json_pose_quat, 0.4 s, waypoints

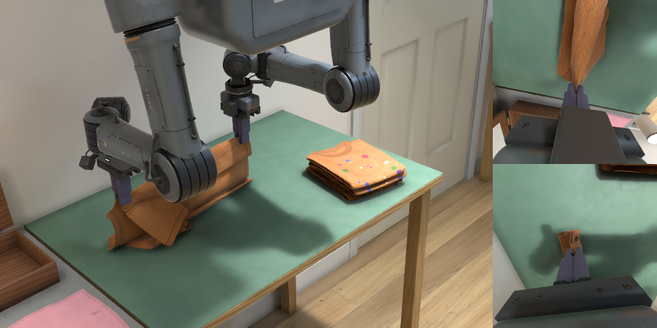R 316 -201 137, 0 0 -100, -100 -6 0, 5. L 294 179 137, 0 1 -100, -100 -6 0, 5. Base. Camera -930 877 973, 66 -58 -49, -68 -73 -5
{"right": {"position": [0.316, -0.201, 0.137], "rotation": [0.000, -0.727, 0.687, 0.001], "gripper": 0.005}, "left": {"position": [0.294, 0.179, 0.137], "rotation": [0.004, -0.726, 0.687, 0.000], "gripper": 0.005}, "base": [0.000, 0.000, 0.000]}

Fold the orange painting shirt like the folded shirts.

{"right": {"position": [0.340, -0.200, 0.160], "rotation": [-0.005, -0.727, 0.686, 0.001], "gripper": 0.007}, "left": {"position": [0.319, 0.181, 0.161], "rotation": [0.001, -0.727, 0.686, -0.003], "gripper": 0.006}}
